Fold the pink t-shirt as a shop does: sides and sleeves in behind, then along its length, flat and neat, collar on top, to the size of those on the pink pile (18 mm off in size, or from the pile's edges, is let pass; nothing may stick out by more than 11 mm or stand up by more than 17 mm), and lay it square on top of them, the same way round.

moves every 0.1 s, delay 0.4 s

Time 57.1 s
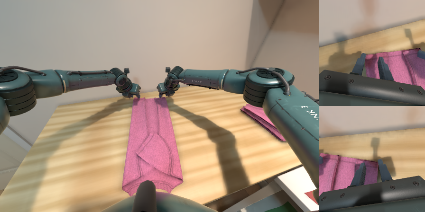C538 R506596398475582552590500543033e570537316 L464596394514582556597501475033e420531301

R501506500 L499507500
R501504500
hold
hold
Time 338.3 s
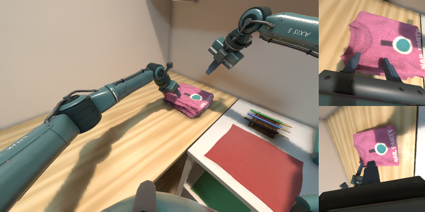C538 R555550375474588540562547437000e610516292 L522587388546576545570500428059e449550305

L500504500
L500504500
L500503500
L500503500
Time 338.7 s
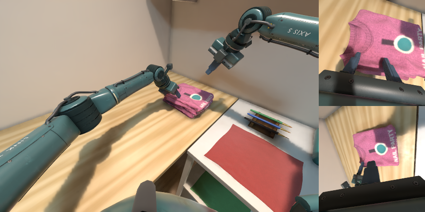C538 R555550375474588540562547437000e610516292 L522588388546576545570500429059e449551305

L500504500
L500504500500500501500
L500504500
L500504500
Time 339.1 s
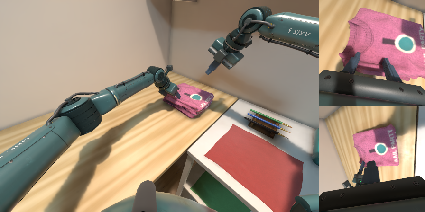C538 R555550375474588540562547437000e610516292 L522590388546576546570500429059e449552305

L500505500
L500500500
hold
hold
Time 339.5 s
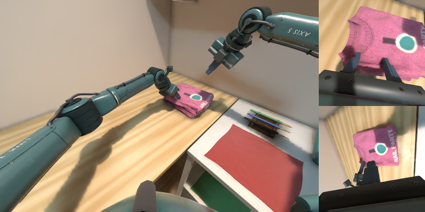C538 R555550375474588541562547437000e610516292 L522591388545576546570501429059e450552305

hold
hold
hold
hold
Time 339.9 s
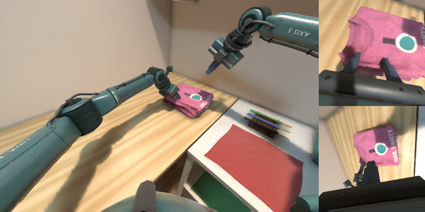C538 R555550375474588540562547437000e610516292 L522591388545577546570501429059e449552305

hold
L500501500
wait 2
L500502501
L501502502
L502501502
L502501503
L502501503
L503501503
L503501504
